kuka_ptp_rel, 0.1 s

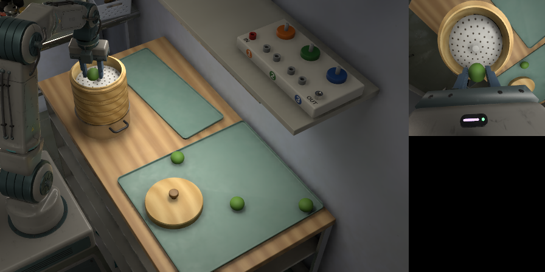R joints -42 12 0 109 1 59 -11, 385 295 261, 0 1 -100, 80 -60 0, 39. Torso joints 536. Base. Camera -55 -1014 1442, 37 56 -74, 85 -53 2

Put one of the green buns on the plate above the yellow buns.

PTP_REL {A1 0.05, A2 0.82, A3 0.10, A4 1.16, A5 -0.02, A6 -2.03, A7 0.04}
GRIP(38.2)
